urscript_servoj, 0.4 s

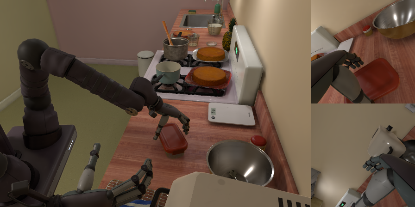R joints 32 -4 -9 116 94 68 -34, 509 -314 332, 43 89 13, 90 -43 -3, 114, tips 15 -24 137, 21 109 141, 4 109 141, -13 110 136, -28 111 118. L joints -66 53 -55 101 4 19 40, 649 45 75, 2 -7 -100, -96 -27 0, 114, tips 15 25 137, 21 -109 141, 4 -109 141, -13 -111 136, -28 -111 118. Torso joints 525. Camera 597 -685 721, -1 83 -56, 100 -1 -3
servoj([0.5530, -0.0623, -0.1531, 2.0228, 1.6424, 1.1829, -0.5972]) # right
rq_move(0) # right
set_thumb([0.015, -0.024, 0.137]) # right
set_index([0.021, 0.109, 0.141]) # right
set_middle([0.004, 0.109, 0.141]) # right
set_ring([-0.013, 0.110, 0.136]) # right
set_little([-0.028, 0.111, 0.118]) # right
servoj([-1.1459, 0.9245, -0.9632, 1.7609, 0.0615, 0.3369, 0.7041]) # left
rq_move(0) # left
set_thumb([0.015, 0.025, 0.137]) # left
set_index([0.021, -0.109, 0.141]) # left
set_middle([0.004, -0.109, 0.141]) # left
set_ring([-0.013, -0.111, 0.136]) # left
set_little([-0.028, -0.111, 0.118]) # left
set_torso([0.525])

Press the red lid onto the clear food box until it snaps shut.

servoj([-1.3381, 0.8586, -1.1531, 1.8434, 0.0009, 0.3160, 0.6824]) # left
set_thumb([0.015, 0.024, 0.138]) # left
set_middle([0.004, -0.110, 0.141]) # left
set_little([-0.028, -0.110, 0.119]) # left
